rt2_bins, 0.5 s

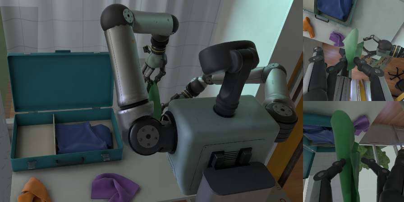R 518 -14 343, -20 74 -64, -97 -26 1, 37, tips 0 -28 145, 23 103 129, 0 27 147, -23 103 129. L 508 64 566, 0 -1 -100, 26 -97 1, 0, tips 0 9 145, 23 -83 143, 0 -8 147, -23 -78 145. Base. Camera -588 480 1320, 75 -29 -59, -27 -96 13

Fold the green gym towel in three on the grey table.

0 125 146 121 128 127 135 179 128 128 128 128 128 128 128 128 128 128 128 128 128 128 128 128 128 128 255 128 128 128 128 128 128 128 128 128 128 128 128 128 128 128
